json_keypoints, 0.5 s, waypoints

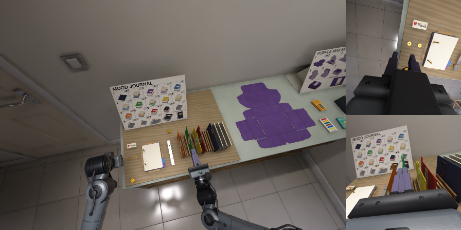R 402 -107 945, 98 21 0, 21 -98 0, 0. L 355 279 946, 25 5 -97, 21 -98 0, 30. Base. Head 0 62. Camera 224 0 1689, 47 0 -88, 0 -100 0
{"right": {"points": [284.3, -131.8, 946.0, 399.5, -96.6, 945.4, 403.8, -116.5, 945.4]}, "left": {"points": [324.6, 272.7, 1062.4, 359.8, 254.2, 946.4, 349.3, 303.2, 946.2]}, "base": [0.0, 0.0, 0.000], "head": [-0.002, 1.084]}

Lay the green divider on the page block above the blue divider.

{"right": {"points": [281.4, -121.4, 1042.1, 396.6, -86.4, 1042.7, 400.8, -105.9, 1040.9]}, "base": [0.0, 0.1, 0.000]}
